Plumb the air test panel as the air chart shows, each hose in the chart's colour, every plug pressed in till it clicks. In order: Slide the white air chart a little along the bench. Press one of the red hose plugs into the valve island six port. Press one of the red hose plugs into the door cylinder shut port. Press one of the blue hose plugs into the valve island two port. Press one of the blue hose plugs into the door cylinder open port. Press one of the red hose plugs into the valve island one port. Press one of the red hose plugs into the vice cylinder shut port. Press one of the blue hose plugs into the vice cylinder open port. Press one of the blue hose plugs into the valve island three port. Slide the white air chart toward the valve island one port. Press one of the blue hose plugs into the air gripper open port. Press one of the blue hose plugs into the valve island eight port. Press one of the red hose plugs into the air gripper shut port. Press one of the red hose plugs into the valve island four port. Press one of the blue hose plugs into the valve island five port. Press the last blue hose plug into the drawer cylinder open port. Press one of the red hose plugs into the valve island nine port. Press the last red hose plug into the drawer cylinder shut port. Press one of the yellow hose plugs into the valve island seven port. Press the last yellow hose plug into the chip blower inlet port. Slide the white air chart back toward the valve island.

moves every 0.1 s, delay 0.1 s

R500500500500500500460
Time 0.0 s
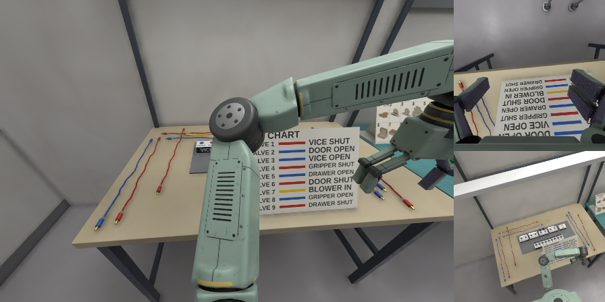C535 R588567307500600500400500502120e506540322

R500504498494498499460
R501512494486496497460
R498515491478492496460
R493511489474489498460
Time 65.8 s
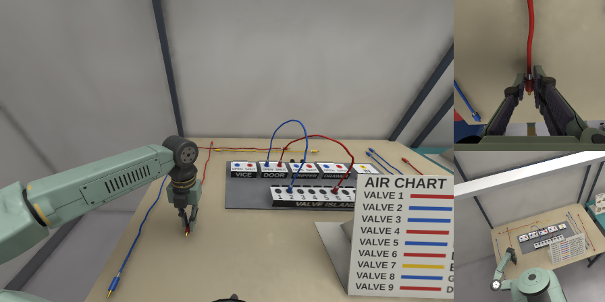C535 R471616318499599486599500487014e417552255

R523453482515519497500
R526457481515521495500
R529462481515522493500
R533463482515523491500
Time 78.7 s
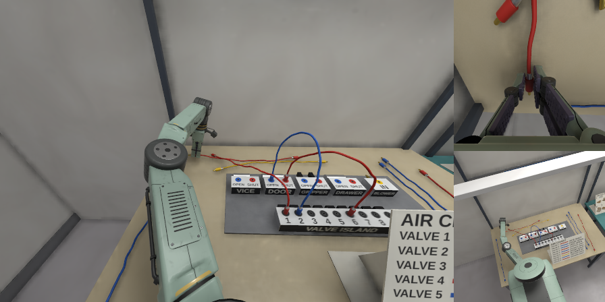C535 R461622413478598500498500400014e462566323

R501515501500503499500
R501510500
hold
hold
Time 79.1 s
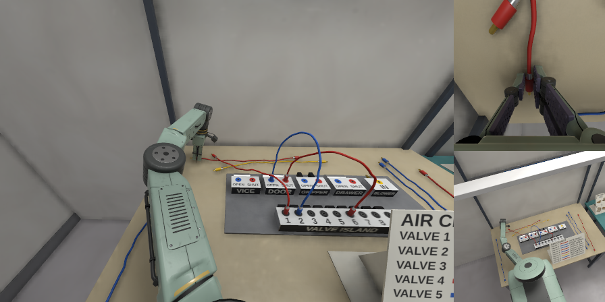C535 R461627414480598501493500400014e461568323

hold
hold
R500500500500500500510
hold
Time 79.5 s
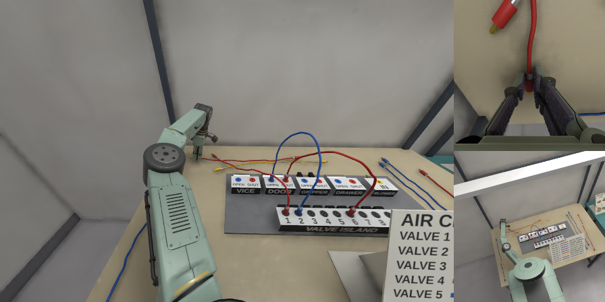C535 R461627414480598501493500400015e461568323

hold
hold
R500498500500501500500
R501486500500503500500
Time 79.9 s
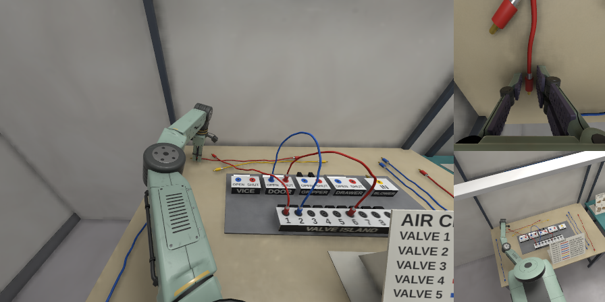C535 R461626414480598501493500400024e461567323

R503475500500506500500
R508478500500512500500
R514488500500519500500
R519494500500524500500
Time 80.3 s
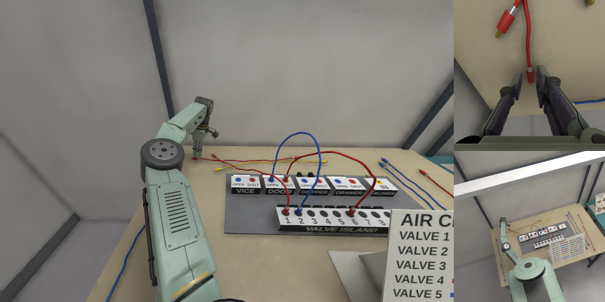C535 R465618414480598505475500403024e460563322

R523494499500525500516
R528489499500526500500
R530483498500525500500
R527482497500522500500
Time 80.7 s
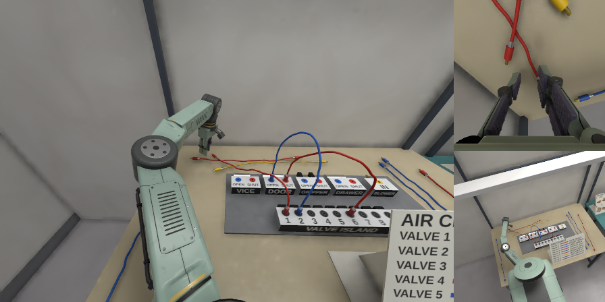C535 R476613413483598512441500419037e459559320

R522486498500520500500
R517496502500517500500
R512508507500513500500
R507516509500508499500
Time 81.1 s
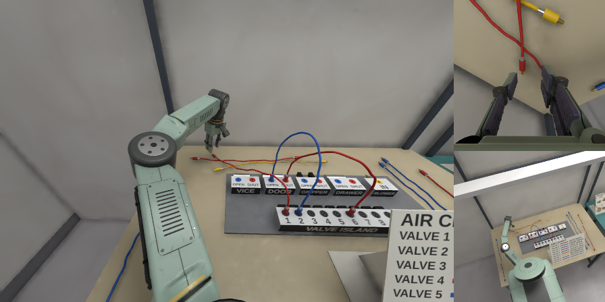C535 R484612414486598516423500437040e460559320

R502516508
R500510505
hold
hold
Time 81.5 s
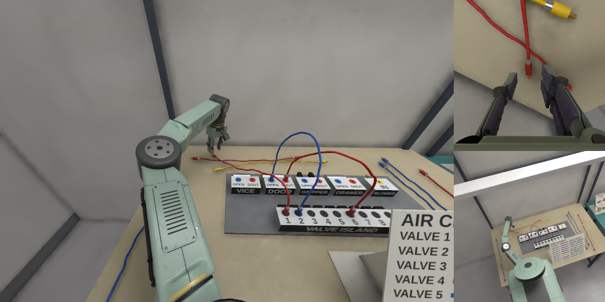C535 R484616416488598517421500438040e461562322

hold
R498507503495500497483
R497513506491499493500
R497517507489498491500
R497516505490498492500
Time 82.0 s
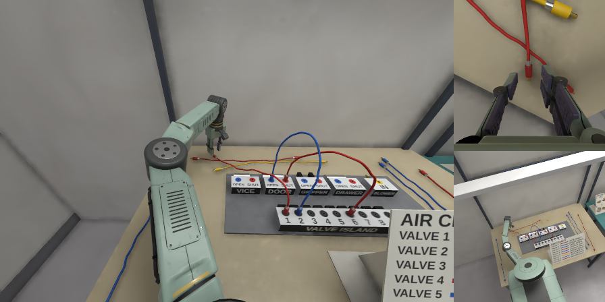C535 R483619418494600508422500438033e468567326

R499515502494499496500
R500513501
R499511501500500500500
R499508500
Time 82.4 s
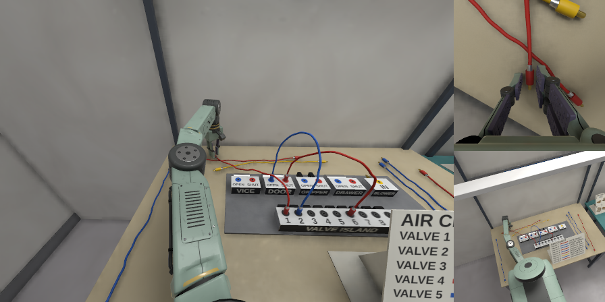C535 R483626419500600500423500437023e474572329

hold
R500502500
R500503500500500500477
hold
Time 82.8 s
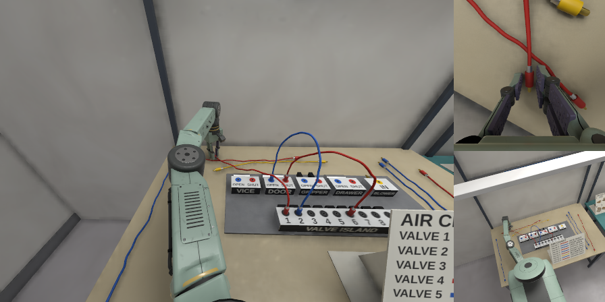C535 R483627419500600500423500437023e473572329

hold
hold
hold
hold
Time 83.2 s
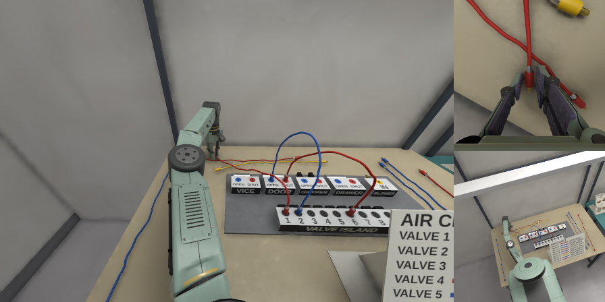C535 R483627419500600500423500437019e473572329

hold
hold
hold
hold
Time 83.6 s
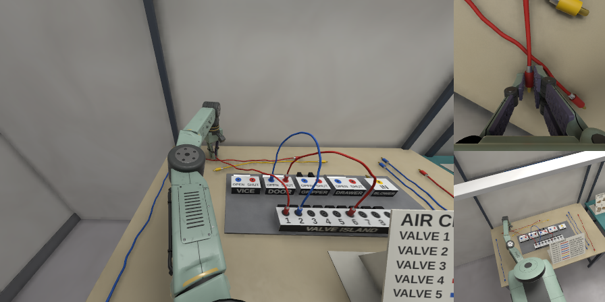C535 R483627419500600500423500437014e473572329

hold
hold
R499490499
R496479496
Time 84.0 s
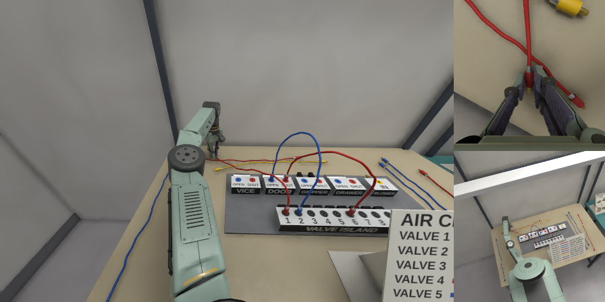C535 R483625419500600500423500437014e473572329

R492476490
R490480486
R487487484
R486493481
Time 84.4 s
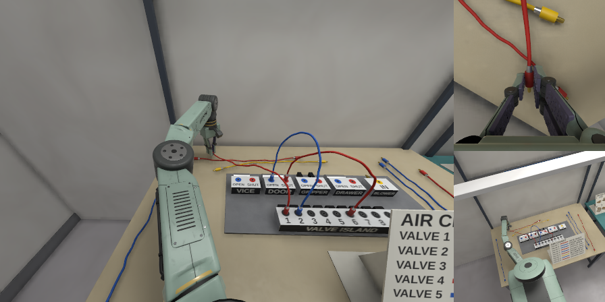C535 R479617413500600501423500437014e464566324

R486500480
R486504481
R487510483
R489514485
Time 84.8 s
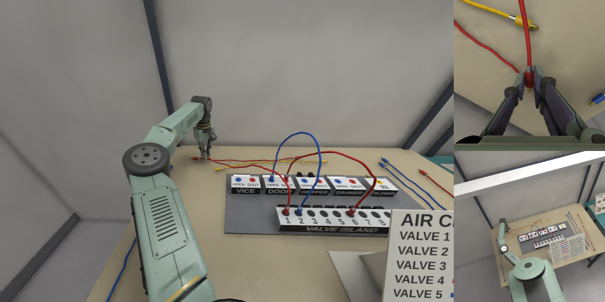C535 R473619405500600501423500437014e452565317

R492519489
R495521493500500500510
R497515496500500500509
hold
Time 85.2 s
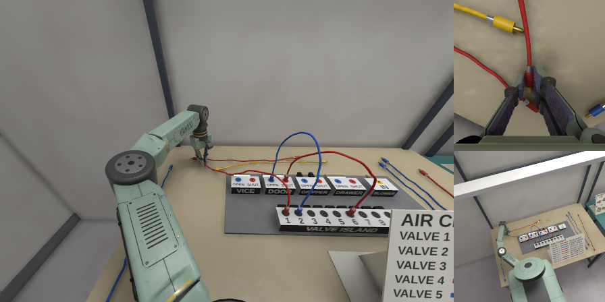C535 R470626402500600500423500437018e446568314

hold
R500498501500500500517
R500493501
R500487500500500501500
